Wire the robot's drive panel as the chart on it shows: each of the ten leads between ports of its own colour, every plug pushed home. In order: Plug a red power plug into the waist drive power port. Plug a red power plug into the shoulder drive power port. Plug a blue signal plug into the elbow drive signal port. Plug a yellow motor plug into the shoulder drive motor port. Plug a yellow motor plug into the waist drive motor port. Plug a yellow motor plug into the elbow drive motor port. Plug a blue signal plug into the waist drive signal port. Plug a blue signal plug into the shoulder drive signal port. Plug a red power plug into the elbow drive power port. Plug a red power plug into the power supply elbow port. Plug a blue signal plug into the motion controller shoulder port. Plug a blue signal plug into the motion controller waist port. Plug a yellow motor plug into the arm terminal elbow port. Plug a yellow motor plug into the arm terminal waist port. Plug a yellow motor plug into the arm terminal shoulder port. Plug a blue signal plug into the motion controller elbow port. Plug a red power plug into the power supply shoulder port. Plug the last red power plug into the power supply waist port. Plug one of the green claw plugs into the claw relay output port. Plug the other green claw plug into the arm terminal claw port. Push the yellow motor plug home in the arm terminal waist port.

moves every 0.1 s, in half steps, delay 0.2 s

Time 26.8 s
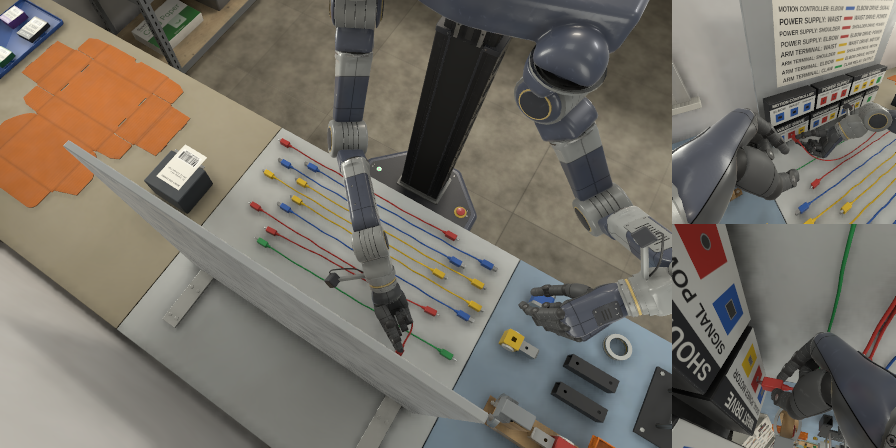C567 R526745281533503406506600506002t514534624i516558625m506545563r490543555l478542551e499726403 L581694296448578534571517568012t515472624i516435625m506456574r490460566l478461560e634713349

hold
R495494497
hold
hold
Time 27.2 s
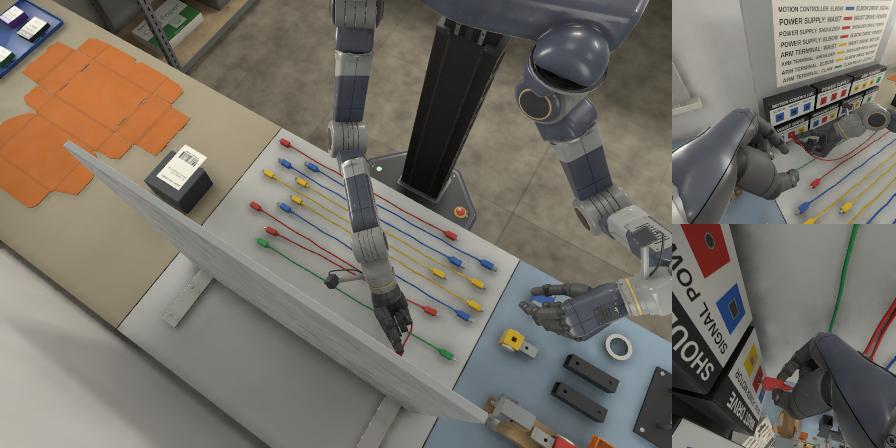C567 R526744281534504406506600506002t513535624i516558625m506545563r490543555l478542551e498726403 L581694296448578534571517568012t515472624i516435625m506456574r490460566l478461560e634713349

R498500502
R499504506
R499502504
R498500500
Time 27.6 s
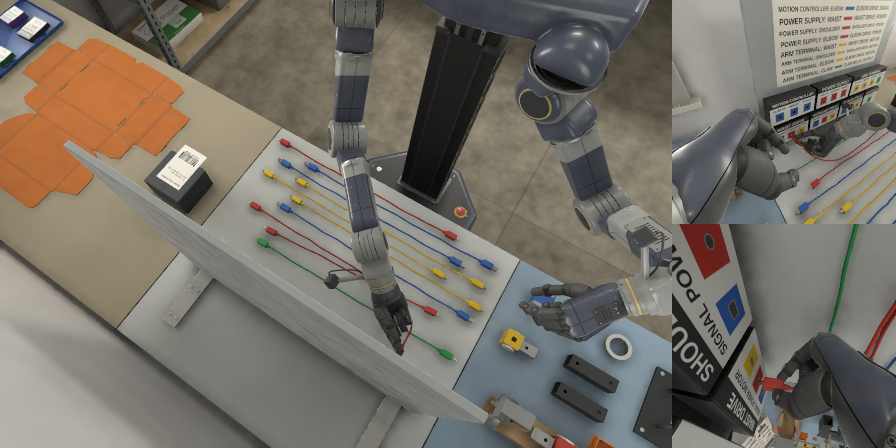C567 R526745281533503406506600506002t513535624i516558625m506545563r490543555l478542551e499727403 L581694296448578534571517568012t515472624i516435625m506456574r490460566l478461560e634713349

R495496497
R495494497
hold
R496494499
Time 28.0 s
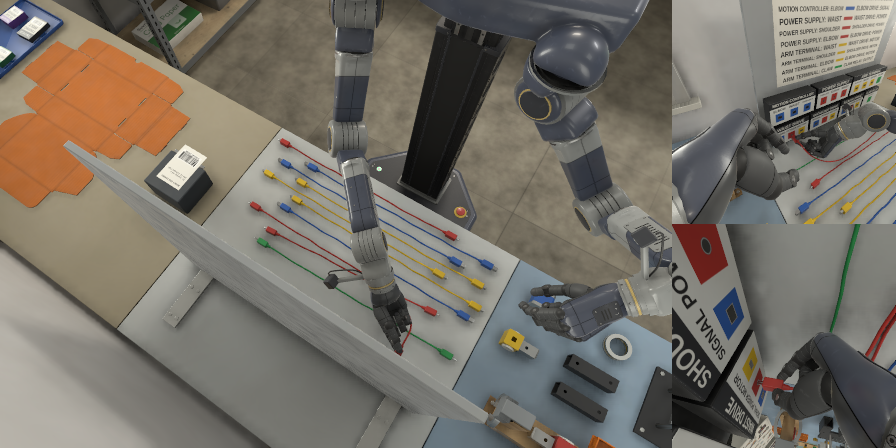C567 R525745281534504406506600506002t513535624i516558625m506545563r490543555l478542551e498726403 L581694296448579534571517568012t515472624i516435625m506456574r490460566l478461560e634713349

hold
hold
R495492495t504519493i504480492
R494490491t504521492i504478491
